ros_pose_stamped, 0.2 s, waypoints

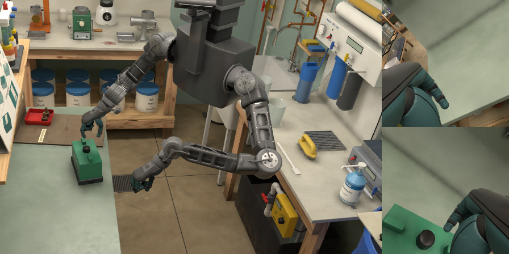R 439 -253 194, 0 1 -100, 86 -51 -1, 27, tips 15 17 124, 15 76 125, 6 43 74, -10 41 66. L 503 150 190, 1 0 -100, -90 44 -1, 16, tips 15 -25 124, 16 -68 125, 6 -43 74, -10 -40 66. Base. Camera 1422 1078 1342, -66 -52 -54, -68 73 12
right_pose: {position: {x: 0.4387, y: -0.2527, z: 0.1942}, orientation: {x: -0.869, y: -0.495, z: -0.002, w: 0.005}}
right_gripper: {position: 0.0274}
right_thumb: {thumb_x: 0.0146, thumb_y: 0.0174, thumb_z: 0.1242}
right_index: {index_x: 0.0151, index_y: 0.0763, index_z: 0.1254}
right_middle: {middle_x: 0.0060, middle_y: 0.0434, middle_z: 0.0741}
right_ring: {ring_x: -0.0097, ring_y: 0.0405, ring_z: 0.0658}
left_pose: {position: {x: 0.5034, y: 0.1504, z: 0.1896}, orientation: {x: -0.531, y: 0.848, z: -0.002, w: 0.002}}
left_gripper: {position: 0.0155}
left_thumb: {thumb_x: 0.0151, thumb_y: -0.0251, thumb_z: 0.1240}
left_index: {index_x: 0.0156, index_y: -0.0683, index_z: 0.1252}
left_middle: {middle_x: 0.0063, middle_y: -0.0430, middle_z: 0.0738}
left_ring: {ring_x: -0.0099, ring_y: -0.0402, ring_z: 0.0657}
base: {forward: 0.0000, left: 0.0000, turn_left: 0.000}

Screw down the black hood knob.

right_pose: {position: {x: 0.4142, y: -0.2523, z: 0.2162}, orientation: {x: -0.870, y: -0.493, z: -0.001, w: 0.006}}
right_gripper: {position: 0.0272}
right_thumb: {thumb_x: 0.0147, thumb_y: 0.0175, thumb_z: 0.1242}
right_index: {index_x: 0.0150, index_y: 0.0762, index_z: 0.1249}
right_middle: {middle_x: 0.0065, middle_y: 0.0432, middle_z: 0.0745}
right_ring: {ring_x: -0.0095, ring_y: 0.0407, ring_z: 0.0662}
left_pose: {position: {x: 0.5033, y: 0.1505, z: 0.1896}, orientation: {x: -0.531, y: 0.848, z: -0.002, w: 0.003}}
left_gripper: {position: 0.0157}
left_thumb: {thumb_x: 0.0152, thumb_y: -0.0252, thumb_z: 0.1240}
left_index: {index_x: 0.0154, index_y: -0.0679, index_z: 0.1252}
left_middle: {middle_x: 0.0062, middle_y: -0.0431, middle_z: 0.0740}
left_ring: {ring_x: -0.0099, ring_y: -0.0402, ring_z: 0.0658}
base: {forward: 0.0000, left: -0.0001, turn_left: 0.000}
